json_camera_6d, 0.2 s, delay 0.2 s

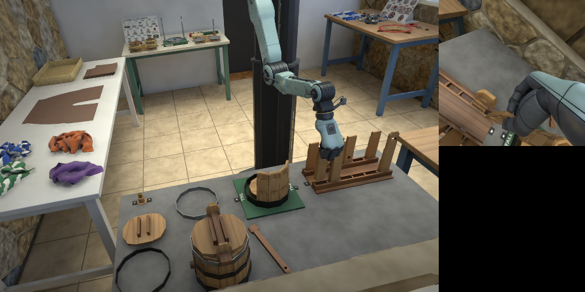R 434 35 1216, 1 64 76, 25 74 -63, 4, tips 16 24 149, 27 46 129, 7 48 128, -13 48 80. Base. Camera 935, -8 -83 -56
{"arm": {"position": [0.434, 0.035, 1.216], "rotation": [0.969, -0.196, 0.152, 0.247, 0.739, -0.627], "gripper": 0.004, "thumb": [0.016, 0.024, 0.149], "index": [0.027, 0.046, 0.129], "middle": [0.007, 0.048, 0.128], "ring": [-0.013, 0.048, 0.080]}, "base": [0.000, 0.000, 0.000]}

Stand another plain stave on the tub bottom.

{"arm": {"position": [0.367, 0.014, 1.226], "rotation": [0.829, -0.356, 0.432, 0.548, 0.673, -0.496], "gripper": 0.000, "thumb": [0.015, 0.052, 0.143], "index": [0.026, 0.038, 0.120], "middle": [0.008, 0.041, 0.122], "ring": [-0.013, 0.048, 0.080]}, "base": [0.000, 0.000, 0.000]}
